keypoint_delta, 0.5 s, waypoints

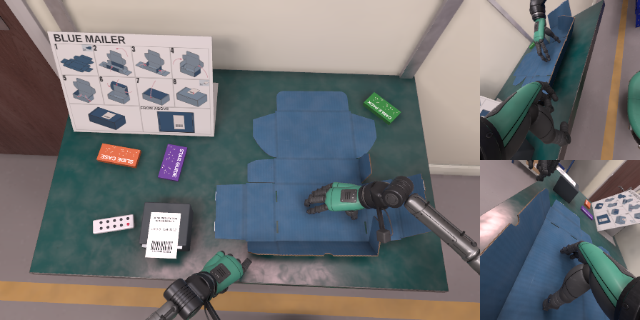R 245 1054 308, -2 100 2, -98 -2 18, 96, tips 15 -14 122, 21 106 124, 2 114 124, -12 107 122, -27 101 104. L -26 1027 131, 0 100 2, -74 1 -67, 30, tips 16 -15 110, 16 -78 110, 6 -43 74, -10 -40 66, -21 -39 60. Base. Camera 1848, 0 91 40, 100 0 0

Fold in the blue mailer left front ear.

R500521501501496495510503494t501506502i500500500m501487503r500500500l499502499 L517535559506500499494501498t500499497i501500498m500500501r500500500l500500499 B500500500
